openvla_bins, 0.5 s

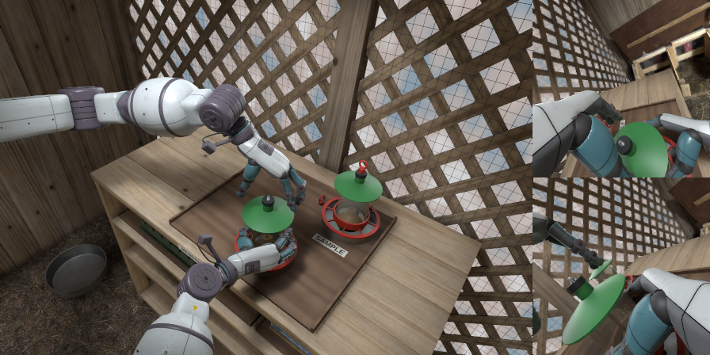R 1 150 945, 14 -36 92, 99 11 -10, 91, tips 22 4 154, 30 119 157, 7 114 154. L 6 49 883, -2 76 65, -97 -17 17, 119, tips 21 14 152, 33 -126 155, 9 -130 154. Base. Camera 823, 2 -77 -64

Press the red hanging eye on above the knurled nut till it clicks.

128 128 128 128 128 128 163 128 128 128 128 128 128 128 128 128 146 86 123 124 104 106 198 128 115 128 127 141 128 128 141 128 128 128 128
